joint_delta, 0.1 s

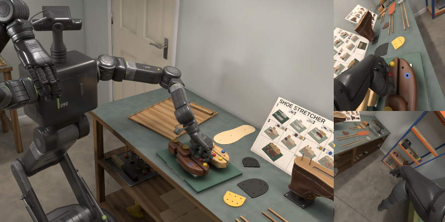R joints 128 48 -64 82 -94 115 -147, 422 -306 578, 0 0 -100, 100 0 0, 96, tips 15 -12 123, 21 106 124, 4 106 125, -13 107 122, -28 104 102. L joints 69 59 -79 98 43 -63 64, 543 333 75, 1 0 -100, -97 -25 -1, 5, tips 18 -32 106, 19 -61 108, 6 -44 67, -9 -40 60, -21 -40 54. Torso joints 303. Base. Camera 1284 -775 1022, -58 67 -47, 73 68 6

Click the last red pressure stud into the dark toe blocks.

L501501501503501498500495t500492496i501509495m500500497r500500499l500500498 B500500500
